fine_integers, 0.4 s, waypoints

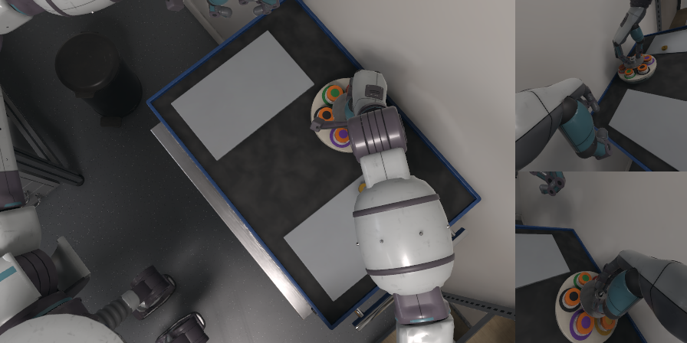R 840 75 94, 0 0 -100, 83 56 0, 23, tips 21 35 153, 34 78 155, 9 79 155. L 772 376 155, 0 1 -100, -82 58 0, 25, tips 24 -27 133, 25 -90 135, 9 -54 93. Base. Camera 486 -25 1042, 10 13 -99, 77 -63 0
83974,7512,9400,14646,27745,38,2269,2107,3520,15287,3426,7788,15466,933,7871,15506,77232,37610,15462,-14442,27860,64,2506,2425,-2653,13330,2500,-9020,13498,856,-5379,9267,0,0,0

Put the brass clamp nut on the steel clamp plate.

83462,6579,12586,14164,28003,43,3955,2106,2742,15287,3426,8788,15466,933,8771,15406,77225,37606,15471,-14441,27859,63,2490,2414,-2600,13331,2569,-9003,13487,858,-5413,9223,6,14,-1
